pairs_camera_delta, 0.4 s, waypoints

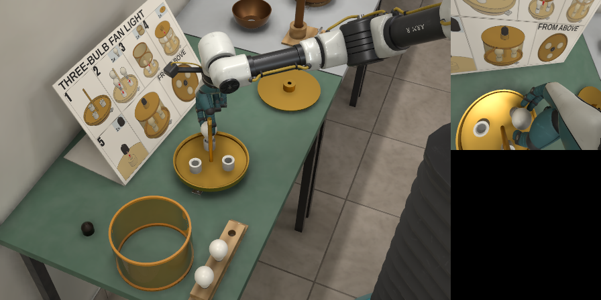R -39 -58 1408, 9 93 35, -25 -32 91, 44, tips 15 17 125, 24 76 125, 6 76 125, -10 42 60, -22 40 55. Base. Camera 1115, -1 -66 -75

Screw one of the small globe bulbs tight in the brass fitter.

position x=-3 y=+1 z=-1 rotation rx=-0.5 ry=-32.0 rz=-35.8 grip=-1 thumb thumb_x=+0 thumb_y=+1 thumb_z=+0 index index_x=+0 index_y=+0 index_z=+0 middle middle_x=+0 middle_y=+0 middle_z=+0 ring ring_x=+0 ring_y=-2 ring_z=+4 little little_x=+1 little_y=-1 little_z=+5 | base forward=+0 left=+0 turn_left=+0.0
